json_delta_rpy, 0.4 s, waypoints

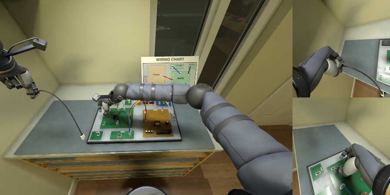R 524 192 130, -24 33 -91, 82 58 0, 17, tips 15 24 124, 15 69 125, 6 43 74, -10 41 66, -21 39 60. L 479 370 341, -11 0 -99, -78 -62 9, 0, tips 2 -36 122, 17 -57 126, 7 -45 63, -10 -43 56, -22 -41 51. Base. Camera 130 -9 625, 70 -8 -71, -11 -99 0

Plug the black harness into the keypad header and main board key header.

{"right": {"position": {"x": -0.7, "y": 0.4, "z": 15.4}, "rotation": {"roll": 4.0, "pitch": 2.6, "yaw": 0.1}, "thumb": {"thumb_x": 0.1, "thumb_y": -0.1, "thumb_z": 0.0}, "index": {"index_x": -0.1, "index_y": 0.2, "index_z": 0.0}, "middle": {"middle_x": 0.0, "middle_y": 0.0, "middle_z": 0.1}, "little": {"little_x": 0.2, "little_y": 0.0, "little_z": 0.1}}, "left": {"position": {"x": -55.0, "y": -46.3, "z": -7.3}, "rotation": {"roll": -1.3, "pitch": -3.8, "yaw": -2.6}, "thumb": {"thumb_x": 11.0, "thumb_y": -17.2, "thumb_z": -4.8}, "index": {"index_x": 2.5, "index_y": 20.1, "index_z": -8.0}, "middle": {"middle_x": 0.0, "middle_y": 0.0, "middle_z": -0.1}, "ring": {"ring_x": -0.1, "ring_y": -0.2, "ring_z": -0.4}, "little": {"little_x": 0.7, "little_y": 0.9, "little_z": 0.8}}}
